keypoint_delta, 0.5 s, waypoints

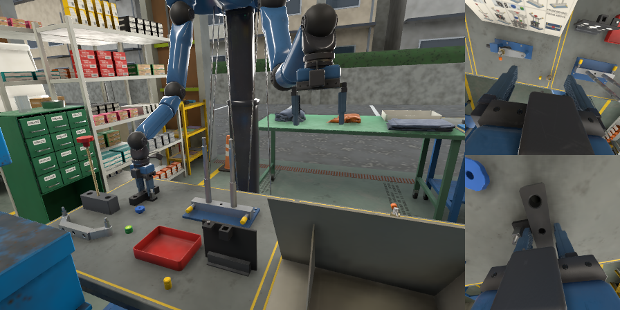R -388 464 965, 0 100 0, -88 0 48, 44. L 206 121 613, 1 99 -13, -92 6 39, 94. Base. Camera 1231, -1 31 95, 100 4 0

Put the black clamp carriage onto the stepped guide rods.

R500500500464501517535501479 L500500500 B500500500
